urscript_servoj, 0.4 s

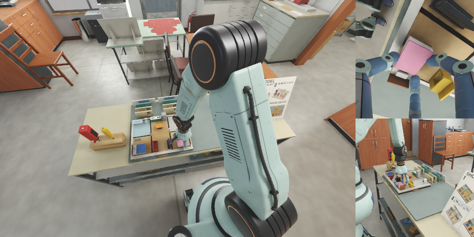R joints -19 34 130 -17 13 35, 340 112 68, 0 -4 -100, 100 0 0, 44, tips 0 -36 147, 23 14 145, -22 14 145. Torso joints 314. Base. Camera 39 198 774, 55 -9 -83, -17 -99 0
servoj([-0.3322, 0.5981, 2.2607, -0.2900, 0.2276, 0.6103])
rq_move(176)
set_thumb([0.000, -0.036, 0.147])
set_index([0.023, 0.014, 0.145])
set_middle([-0.022, 0.014, 0.145])
set_torso([0.314])
set_base([0.000, 0.000, 0.0000])

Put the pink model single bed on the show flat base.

servoj([-0.3888, 0.6031, 2.2724, -0.6901, 0.2396, 1.0674])
rq_move(204)
set_thumb([0.000, -0.021, 0.143])
set_index([0.022, 0.004, 0.143])
set_middle([-0.025, 0.005, 0.144])
